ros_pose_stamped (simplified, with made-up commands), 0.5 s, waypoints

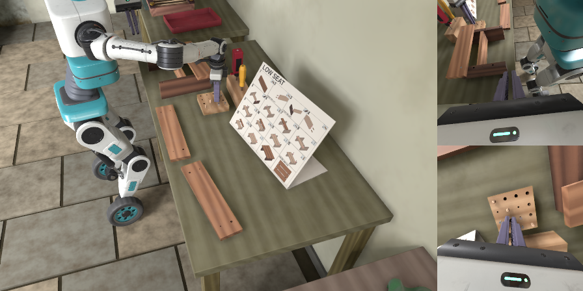R 496 -330 49, 0 0 -100, 53 85 0, 6. L 299 205 174, -5 -70 -71, -100 8 0, 10. Base. Camera -66 -1475 998, 32 64 -70, 90 -44 0
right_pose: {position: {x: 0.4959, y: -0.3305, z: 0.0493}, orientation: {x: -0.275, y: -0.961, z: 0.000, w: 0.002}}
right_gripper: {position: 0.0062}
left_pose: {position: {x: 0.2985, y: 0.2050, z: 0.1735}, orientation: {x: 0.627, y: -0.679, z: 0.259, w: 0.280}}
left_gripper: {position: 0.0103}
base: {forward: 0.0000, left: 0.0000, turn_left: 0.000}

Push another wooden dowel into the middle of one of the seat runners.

right_pose: {position: {x: 0.4949, y: -0.3177, z: 0.0865}, orientation: {x: -0.275, y: -0.961, z: 0.000, w: 0.002}}
right_gripper: {position: 0.0003}
base: {forward: 0.0001, left: 0.0001, turn_left: 0.000}
